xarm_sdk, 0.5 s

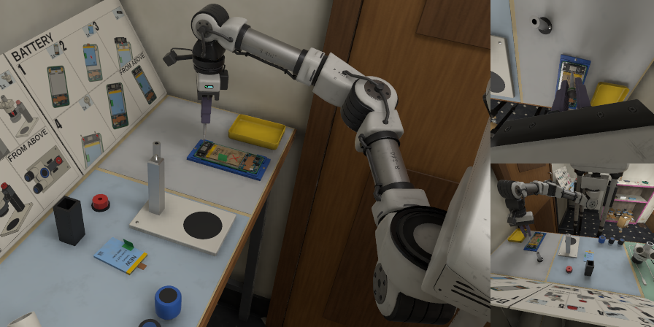R 788 -251 976, 0 0 -100, 59 -81 0, 14. Base. Camera 281 561 1577, 34 -72 -61, -86 -50 10
arm.set_servo_cartesian([788.3, -251.2, 976.1, -179.8, 0.0, 36.2])
arm.set_gripper_position(106)
base.move(0.0, 0.0, 0.0)

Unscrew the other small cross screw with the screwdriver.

arm.set_servo_cartesian([790.6, -260.6, 975.6, -180.2, 0.1, -25.5])
arm.set_gripper_position(0)
